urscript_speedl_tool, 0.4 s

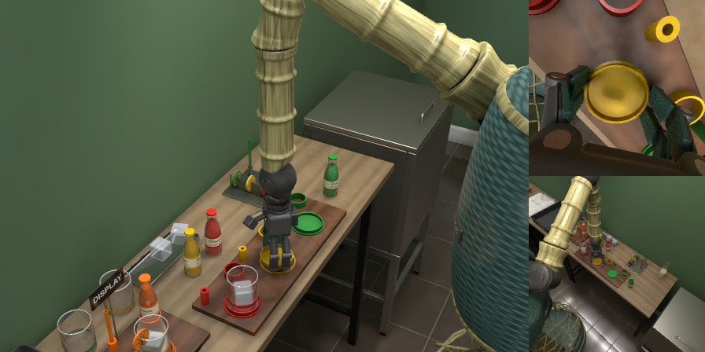R 30 1061 1193, 0 100 1, -17 -1 99, 80. Base. Camera 1946, 0 57 82, 100 0 0

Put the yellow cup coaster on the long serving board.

speedl(in_tool([-0.005, 0.000, 0.027, 0.00, 0.00, 0.00]), a=5)
rq_move(95)
set_base([0.000, 0.000, 0.000])
